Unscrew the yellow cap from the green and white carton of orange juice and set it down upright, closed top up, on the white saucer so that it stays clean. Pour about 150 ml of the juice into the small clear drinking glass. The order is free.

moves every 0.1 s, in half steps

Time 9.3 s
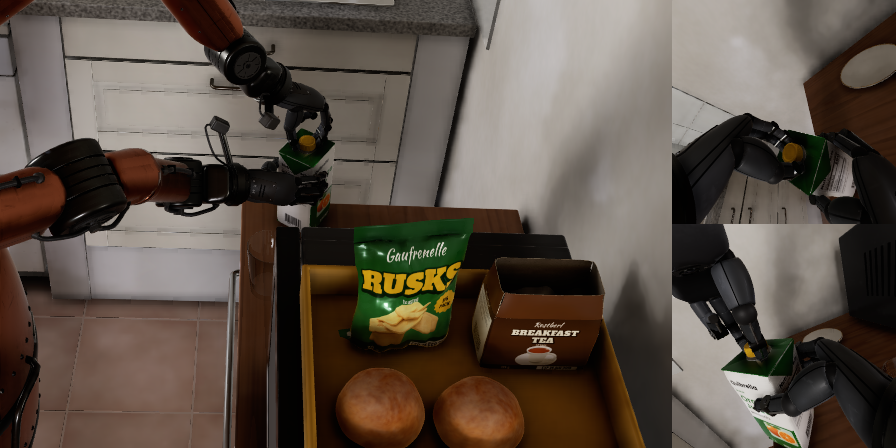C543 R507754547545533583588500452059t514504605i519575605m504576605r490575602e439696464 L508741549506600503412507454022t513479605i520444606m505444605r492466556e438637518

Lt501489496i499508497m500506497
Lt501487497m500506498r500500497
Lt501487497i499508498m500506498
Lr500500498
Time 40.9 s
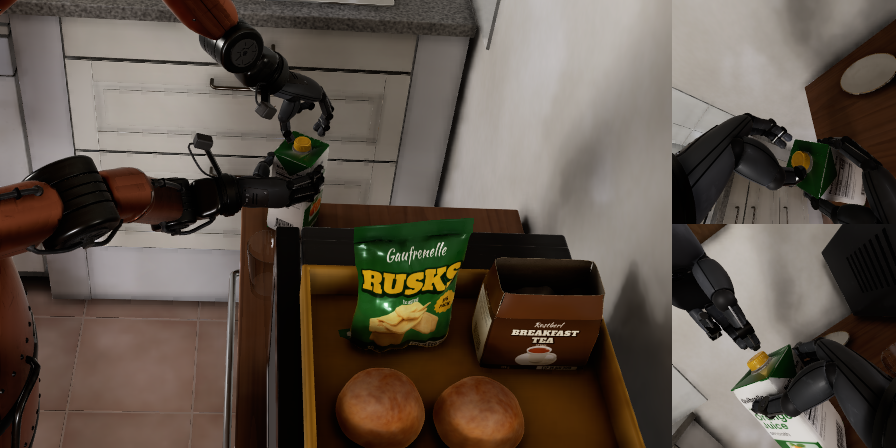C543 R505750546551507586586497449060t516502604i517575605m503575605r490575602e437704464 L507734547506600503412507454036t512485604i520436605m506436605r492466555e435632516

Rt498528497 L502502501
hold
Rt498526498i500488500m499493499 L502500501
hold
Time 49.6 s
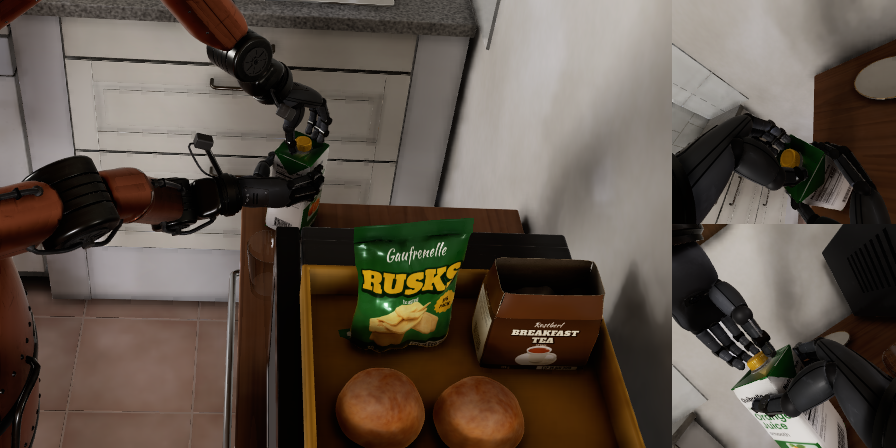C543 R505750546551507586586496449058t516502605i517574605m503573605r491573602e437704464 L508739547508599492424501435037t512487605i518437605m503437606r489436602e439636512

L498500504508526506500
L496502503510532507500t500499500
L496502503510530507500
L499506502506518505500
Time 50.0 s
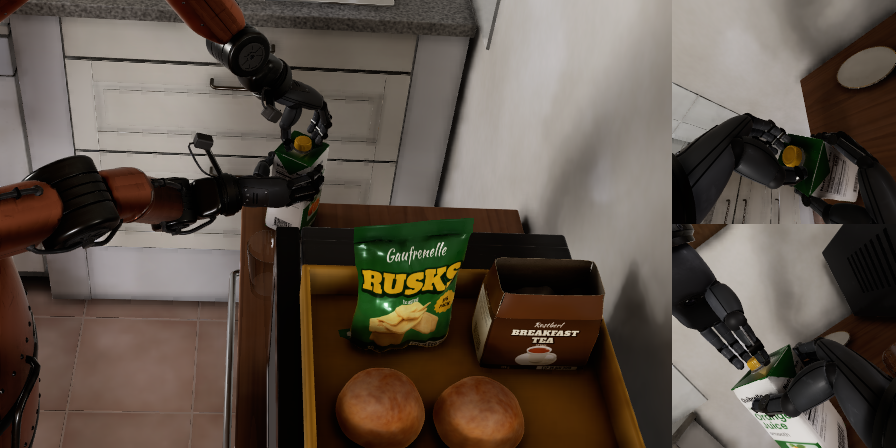C543 R505750546551507586586496450058t516502605i517574605m503573605r491573602e437704464 L506739548502600498412501452036t513485605i518436605m503437606r489436602e437636518

L502508501503506504500
L500506500
L500502500500500500500
hold
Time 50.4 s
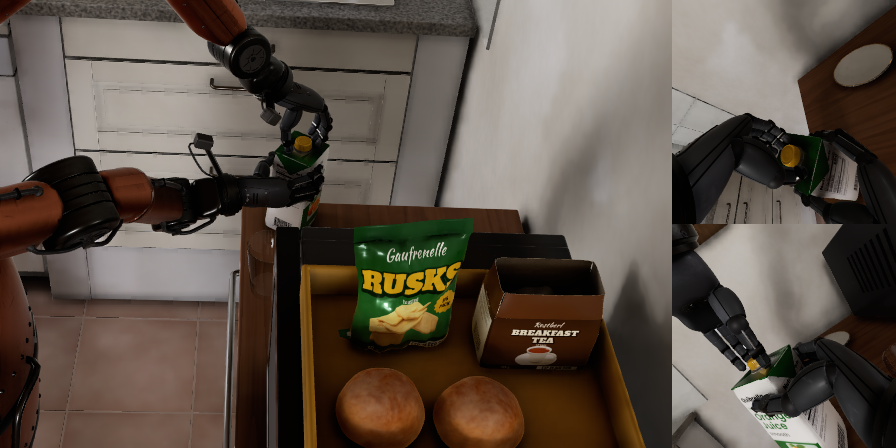C543 R505750546551507586586496450058t516502605i517574605m503573605r491573602e437704464 L507740548501600499411500453036t513485605i518436605m503436606r489436602e437636518

hold
L500502500498500504500t500487500i500512500m500512500r500512500
L502504501497500505500
Lt500488500i500511500m500511500r500511500
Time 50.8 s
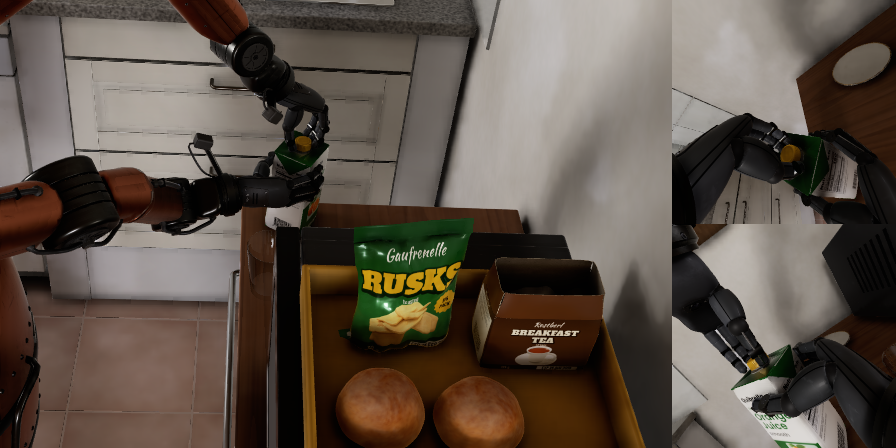C543 R505750546551507586586496450058t516502605i517574605m503573605r491573602e437704464 L507740548499600498412498453021t512479606i518445606m503444606r489446603e438637518

Lt501488496i500504498m501502498r500504500
Lt503472488i499512495m501506496
Lt505464481i499517492m501509494
Lt505463480i499520491m500512494
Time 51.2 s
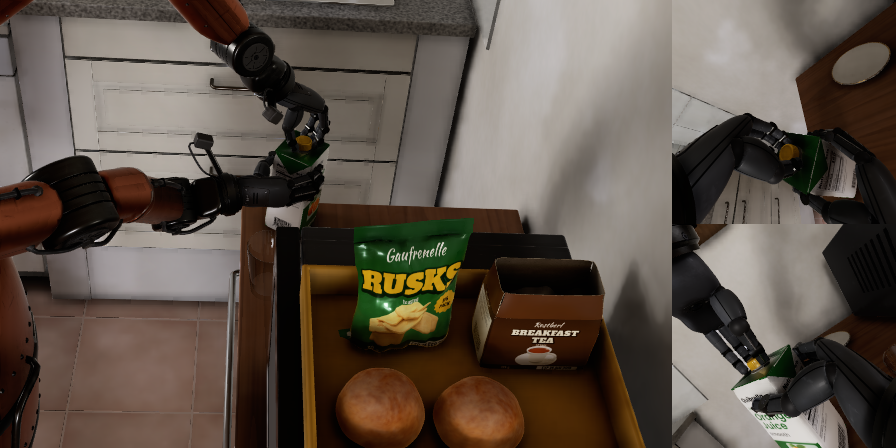C543 R505750546551507586586496450058t517503605i517574605m503573605r491573602e437704465 L506741548498600498412497453018t514474604i518445605m503443605r489448603e438637518

R499508497 Lt504464480i499522490m501514494
Lm501515494
hold
L502500501
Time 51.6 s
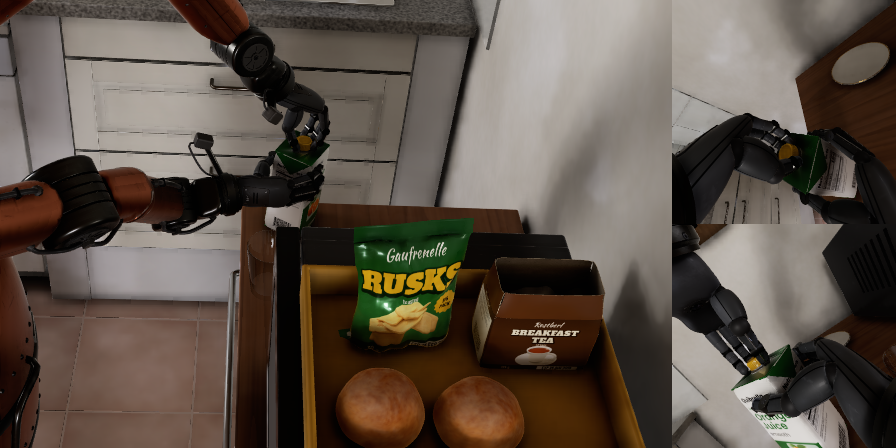C543 R505749546551507586586496450058t516503605i517574605m503573605r491573602e437704464 L506741548498600498412497453015t515473603i522447604m503442605r489448603e438637518

hold
hold
hold
L500500500
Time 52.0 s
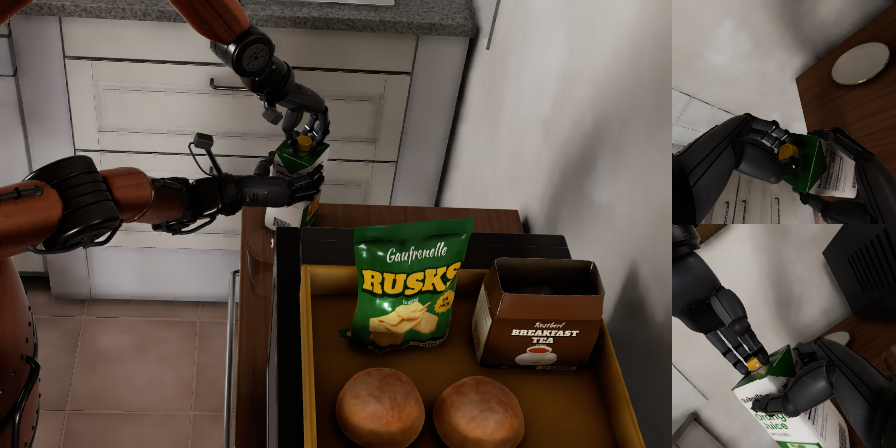C543 R505749546551507586586496450058t516503605i517574605m503573605r491573602e437704464 L506741548498600498412497453015t515473603i522447604m503442605r489448603e438637518

hold
L502500501
hold
Lt502467482
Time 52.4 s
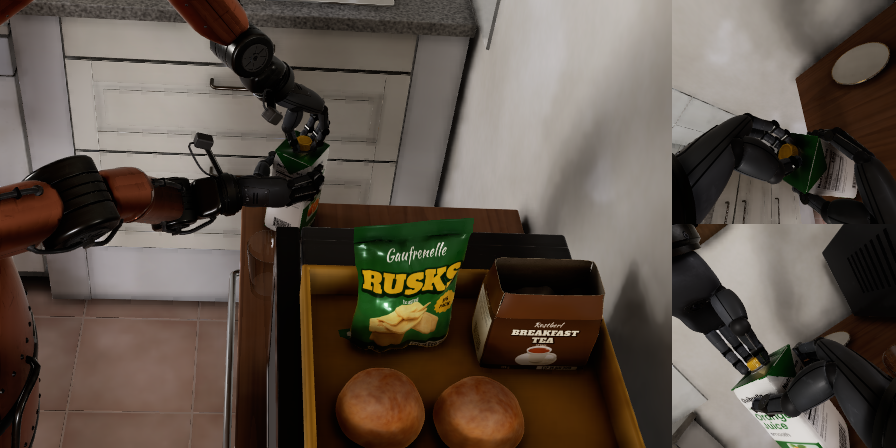C543 R505749546551507586586496450058t517503605i517574605m503573605r491573602e437704464 L506741548498600498412498453015t515473603i522447604m503442605r489448603e438637518

Lt501483493i497509497m501508497
Lt500501500i500499500m500500501
Lt500502500i501498500m500498500r500497500
Lt500503500i501496500m500495500r500495500
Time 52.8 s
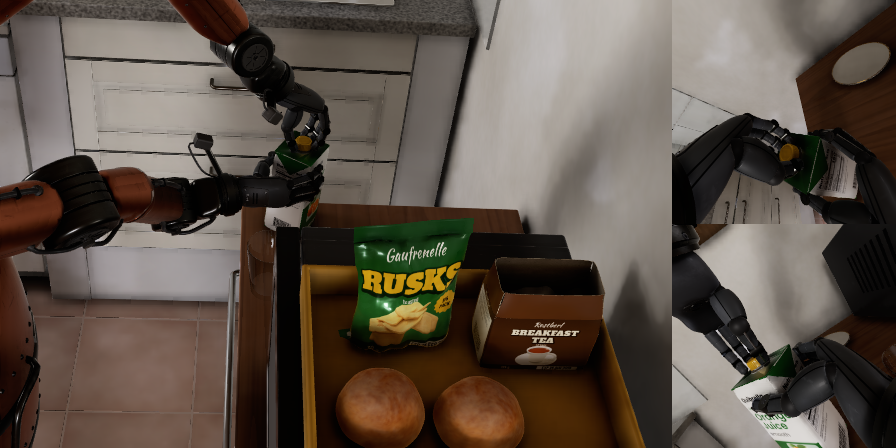C543 R505750546551507586586496449058t517503605i517574605m503573605r491573602e437704464 L506741548498600498412498453021t514477604i522445604m503441606r489447603e438637518

Lt500507500i500494500m500493499r500490500
Lt499508501i497493501m500496500
Li497497501m500501500
Lt499502500i497499500
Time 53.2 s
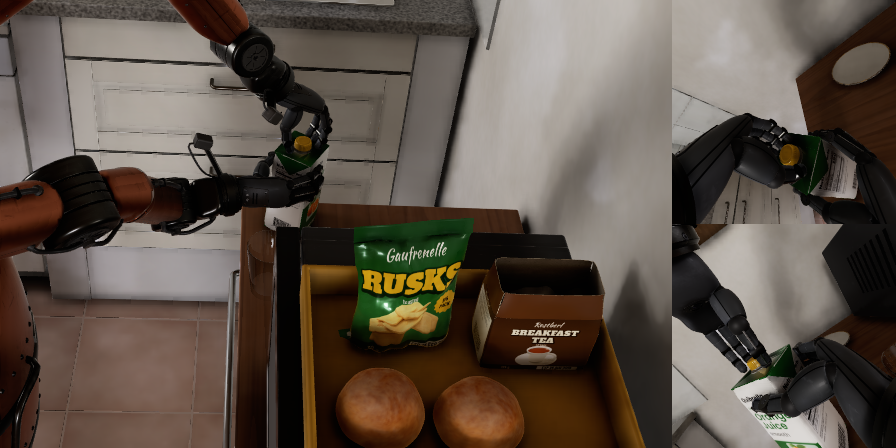C543 R505750546551507586586496450058t517503605i517574605m503573605r491573602e437704464 L506741548499600498412498453033t513484605i520438605m503437605r489438603e438637518

L499502502t499500500i498500500
L497502505
hold
Lt499499500
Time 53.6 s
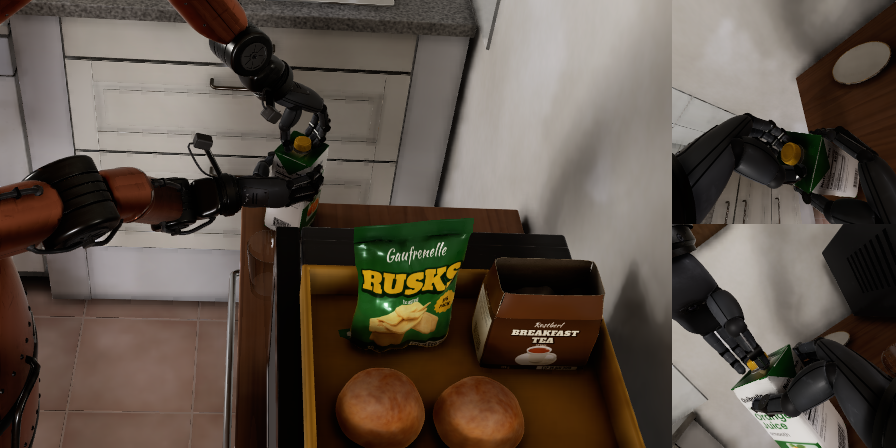C543 R505750546551507586586496450058t517503605i517574605m503573605r491573602e437704464 L506741548498600498412498453032t513484604i518438605m503438605r489438603e437637519

Rt498549486r500494499
hold
Lt499498500i499501500m500501500r500502499
Lt500488500i499512500m500511500r500512500
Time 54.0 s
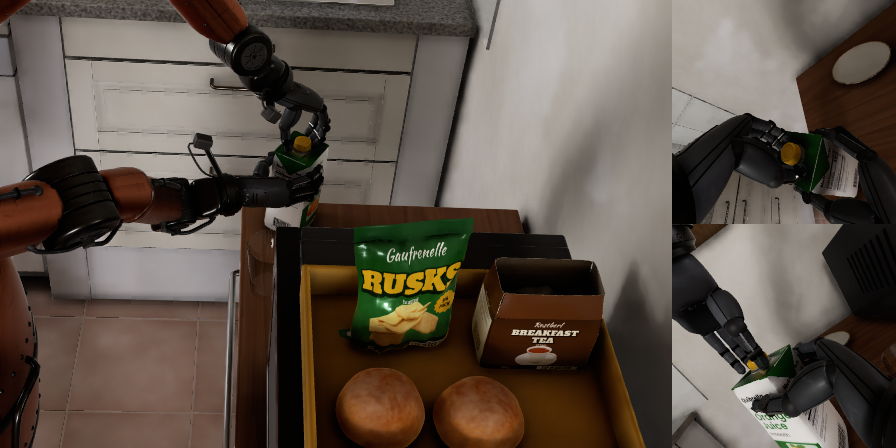C543 R505750546551507586586496450058t516502605i517574605m502573605r490573602e437704464 L506741548498600498412498453031t513483605i518439605m503439605r489439602e437637519

Lt500493499i500503500m501502500r500506500
L501502503t502479494i500510497m501505498r500504500
Lt504469485i499517493m501507496
Lt505463480i499523491m500511495
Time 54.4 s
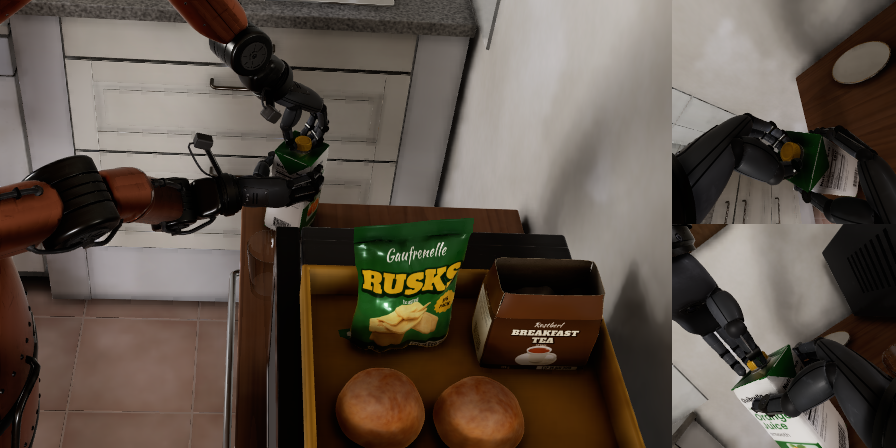C543 R505749546551507586586496450058t516502605i517574605m502573605r490573602e437704464 L506741548498600498411497454019t513474603i518442605m504443605r489445602e437637519

Lt505466481m500511495
Lt505465481i499526490m501514495r500503500
hold
hold
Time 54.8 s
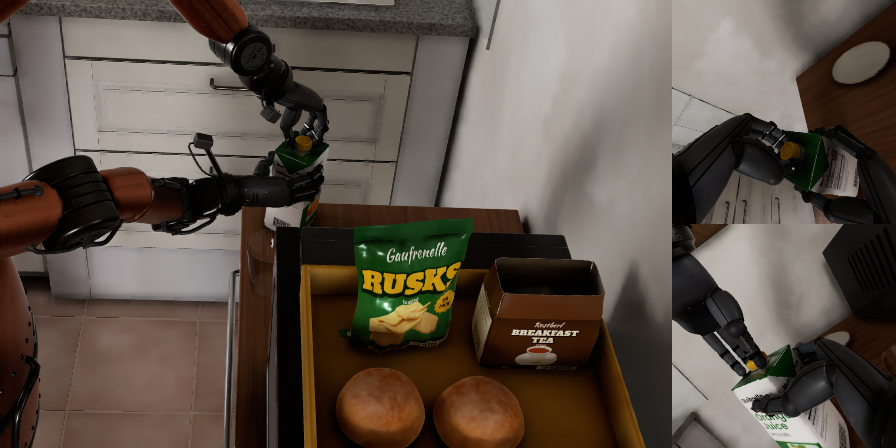C543 R505749546550507586586496450058t516502605i517574605m502573605r490573602e437704464 L506741548498600498411497454018t513474603i518443605m504443605r489447602e437637519

hold
hold
L500504500501486498500
L499504497504470497500
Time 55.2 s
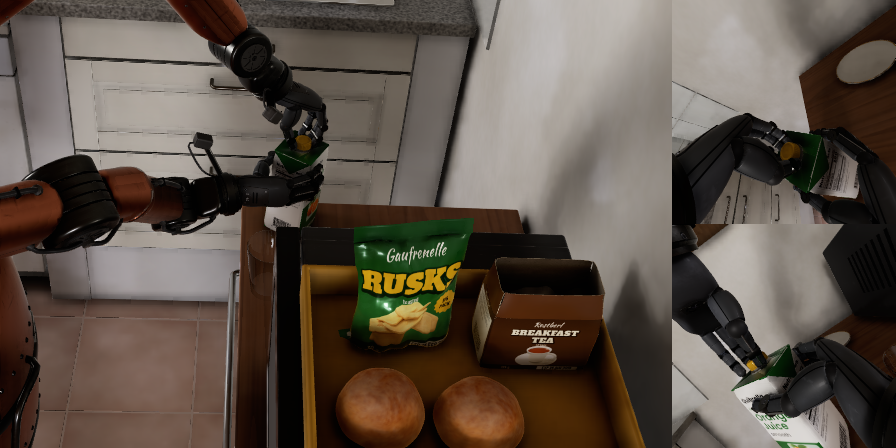C543 R505749546550507586586496450058t516502605i517574605m502573605r490573602e437704464 L506740548500600498415499448018t511474603i518443605m504443605r489448602e438637517

L499506497505464498500
L501506498505468498500t508465480m500515493
L502504501503478499500
hold
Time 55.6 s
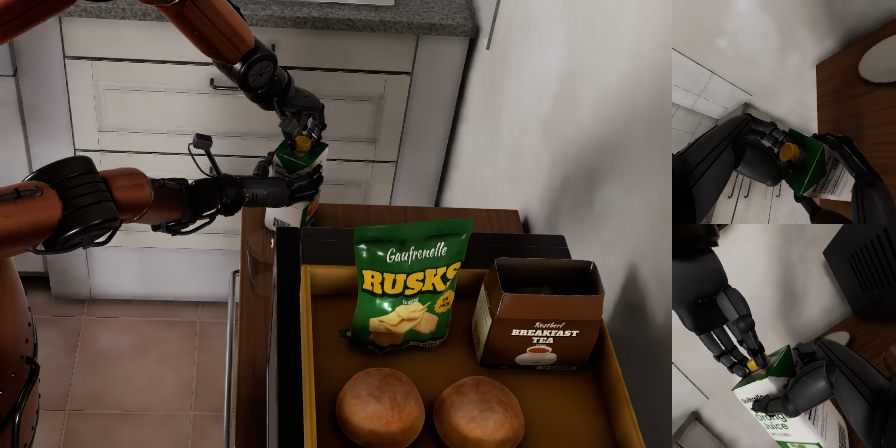C543 R505749546550507586586496450058t516502605i517574605m502573605r490573602e437704464 L506740548501600501426501432018t508474603i518443605m503443605r489448602e443639502

Lt513465480
hold
L500504500503498499500
L497506501503484499500
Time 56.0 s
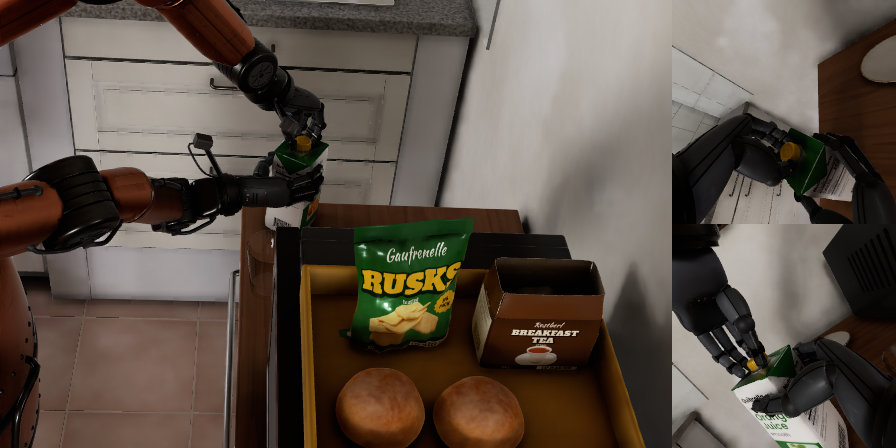C543 R505750546550507586586496450058t516502605i517574605m503573605r490573602e437704464 L506740548501600502428502431018t508474603i518443605m503443605r489448602e444639500

L497506501505472498500
L500506500505478498500t513465480
hold
Lt516465480i498525489
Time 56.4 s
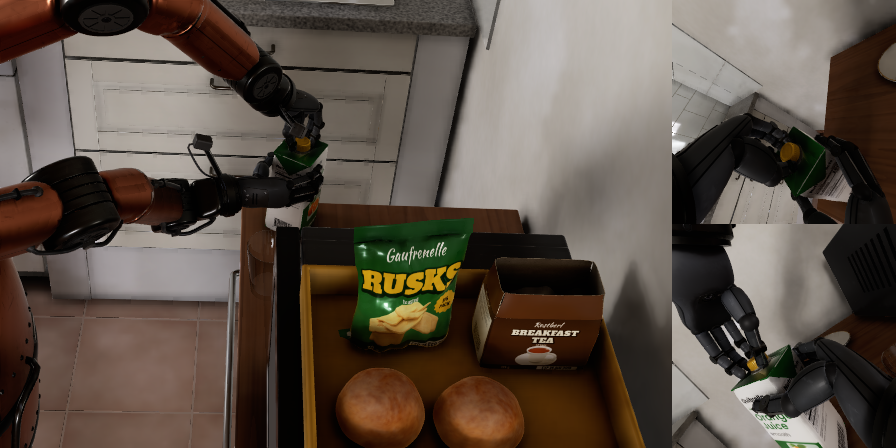C543 R505750546550507586587496450059t516502605i517574605m503573605r490573602e437704464 L506740548502600504436504423017t507473603i519444605m503443605r489448602e446643490

hold
L499506502500496500500
L500506500502484501500
L500506500502472501500t516465479i494525488m500514494
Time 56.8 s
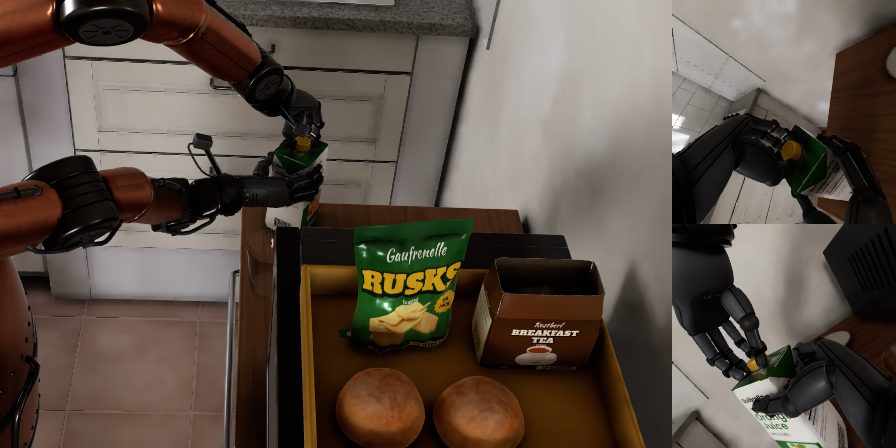C543 R505750546550507586587496450058t516502605i517574605m502573605r490573602e437704464 L505740548501600505442504419016t509473603i523444605m503445604r489448602e447645487

L503506499502478501500
Li494526487m501512495
hold
Lt518465479
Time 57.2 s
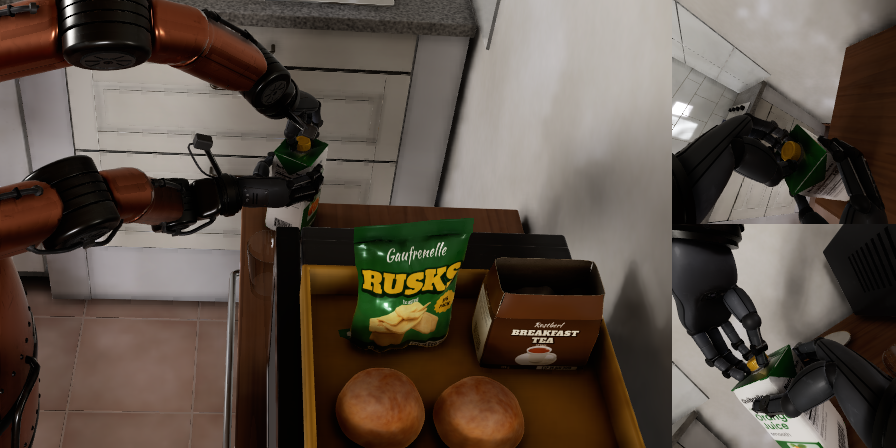C543 R505750546550507586587496450059t516502605i517574605m502573605r490573602e437704464 L506740548501600505447505415016t508473603i520443605m503445604r489448602e448650481

L500506500500496500500
L504506497500488500500
L506506496502480501500
L506506496502484501500
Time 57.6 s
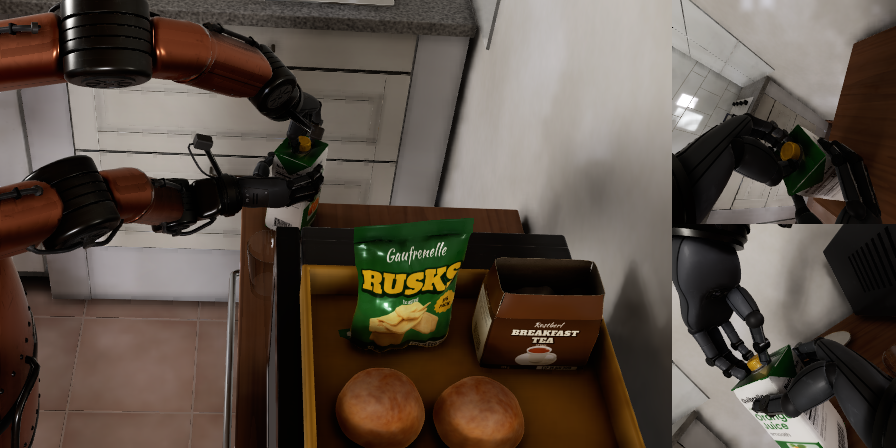C543 R505750546550507587587496450058t516503605i517574605m502573605r490573602e437703464 L506740548500600506453505412017t509473603i520443605m503444605r489448602e449654477

hold
Rt499547488i500476497m501487498
Rt498543490i500478497m501488498r500495500
Rt497538492i500481498m501490498 L502506501500494500500
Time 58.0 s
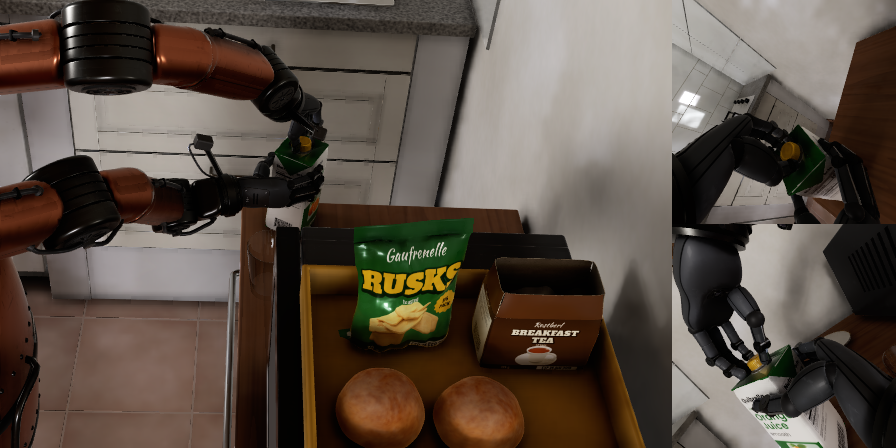C543 R505750546550507587587497450059t516503605i517574605m503574605r490573602e437703464 L506740548500600506454505411017t509473603i520444605m503444605r489448602e449655475

Rt497537493 L502508501500484500500
Rt497536494i500482499r501496500 L500508500502474501500
Rt499546488i500476497m500486498r501494500 L500508500502478501500
Rt499549486i500474496
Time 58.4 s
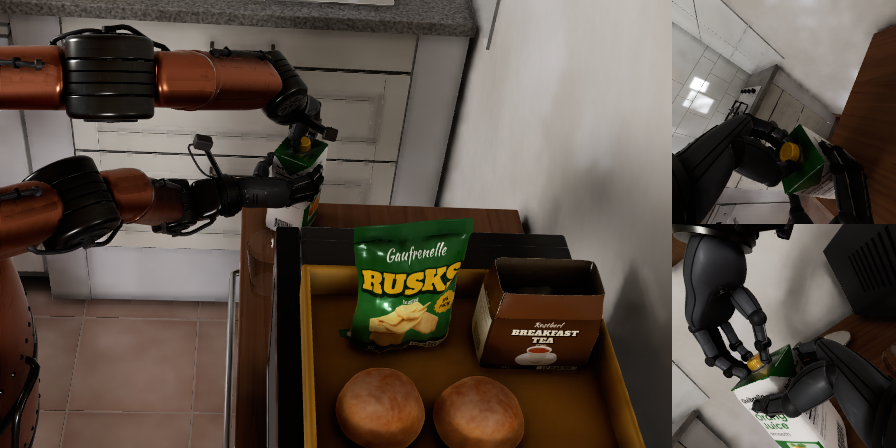C543 R505750546549507587587497451059t516503604i517574605m503574605r491574602e437703464 L506740547499600507465506406017t507473602i520444605m503443605r489448602e450662471

Rt500549486
hold
L499506502500494500500i497526488m501515493
Rt499547487 L499506502500484500500
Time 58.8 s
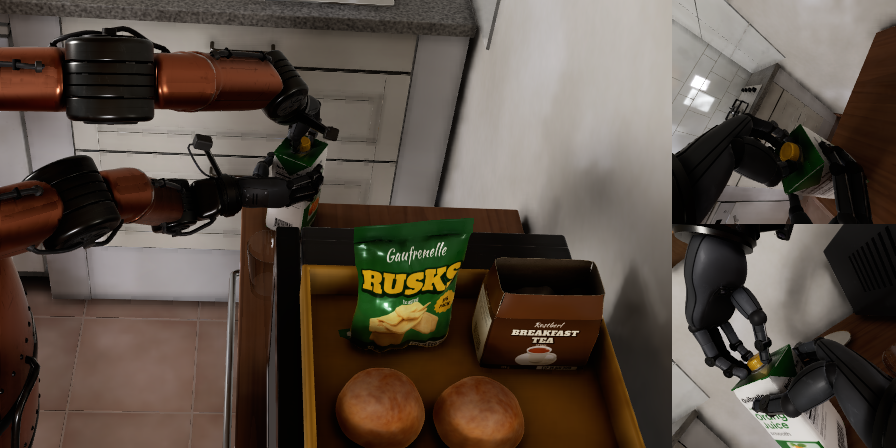C543 R505750546549507587587496451059t516503604i517574605m503574605r491574602e437703464 L506740548499600506467506406016t507473602i521444605m503443605r489448602e451662470

Rt499543490i500477498m501487498r500495500 L497506501503474499500
Rt498541491i500479498m501488498 L497506501503478499500
Rt498539492i500480498m500489498r500496500
Rt498538493i499481498 L499506502
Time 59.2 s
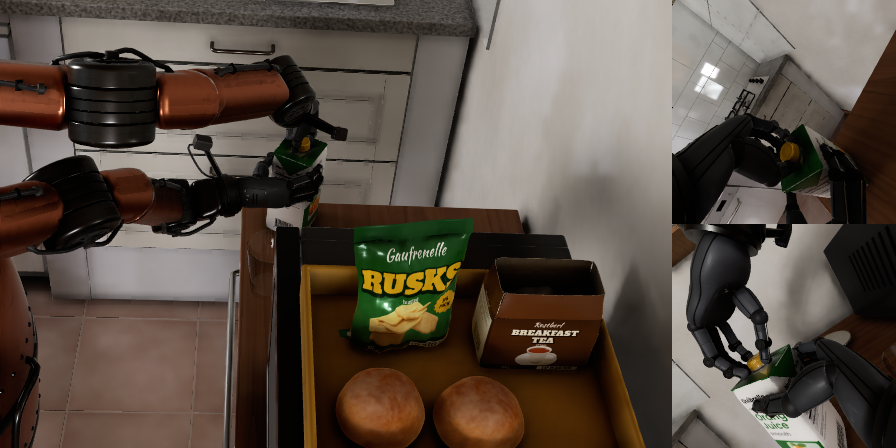C543 R505750546549507587587496451059t516502604i518574605m503574605r491574602e437703464 L506740547499600508477507403015t505472602i522445605m503443605r489448602e451667468

hold
Rt500548487i499474497m500486498r500494500
Rt500549486i500474496 L500506500499490497500t520464479i495525488
L502506501500484496500
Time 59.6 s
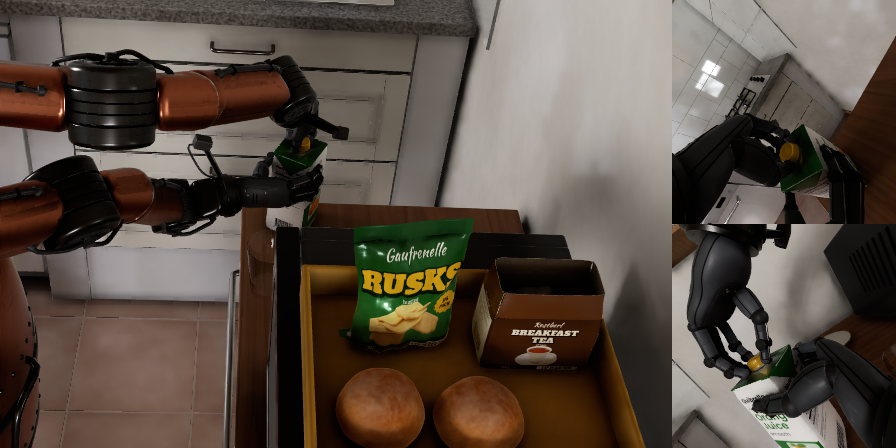C543 R505750546549507587587496451059t516503604i517574605m503574605r491574602e437703464 L506740547500600507480507402015t504472602i521446605m503443605r489448602e451668468

Rm501486497 L504506502500480496500
L504506502500480496500
Rt500545489i500476497m500487498 L502506501500486496500
Rt499542490i499478497m500488498r500495499
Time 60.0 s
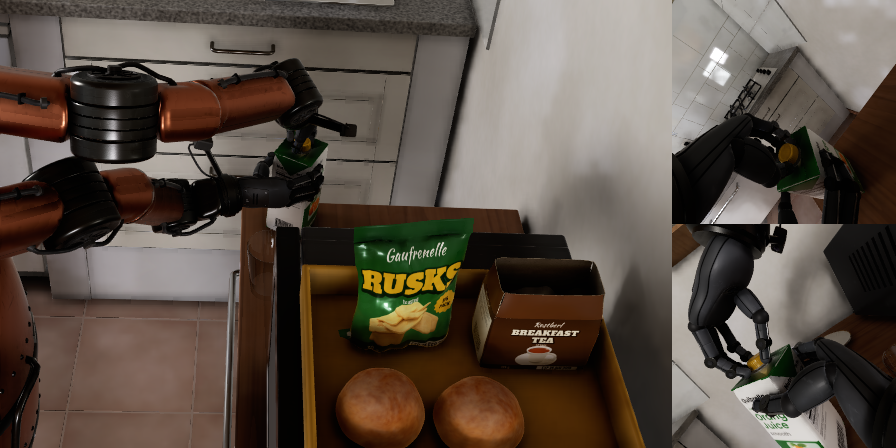C543 R505750546549507587587496451059t516503604i517574605m503574605r491574602e437703464 L507740547503600508489508401014t502472601i521447604m503442605r489448602e452671467

Rt499539492i499480498m500489498r500496500
Rt499537493i500481498m500490498
Rt499536494i500482499r500496500 Lt521482495i496523489m500507500
Lt518491502m500511499
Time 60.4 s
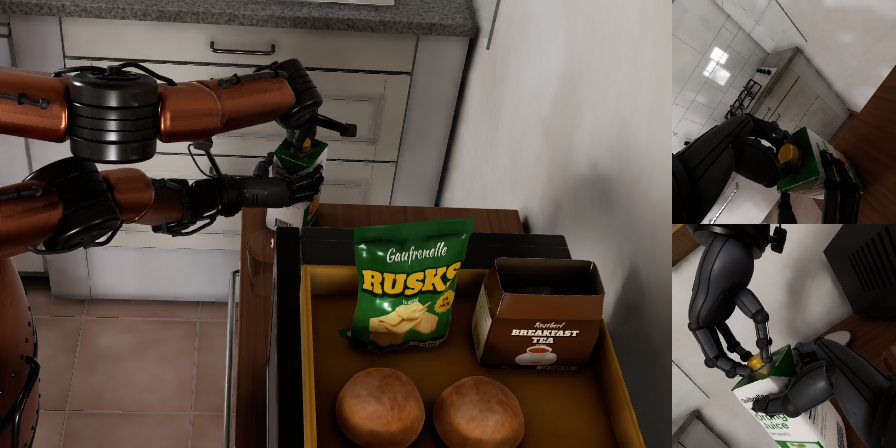C543 R505750546549507587587496451059t516502604i517575605m503574605r490574602e437703464 L507740547503600508489508401015t501473602i520448604m503442606r489448602e451671467

Rt499537494 Li496522489
Rt500547488i500475497m500486498r500495500 Lt520487500i498519490
Rt501549486i500474496r500494500 Li498516491m501507499
Rt501550486 Lt521485500i498515492m501508499
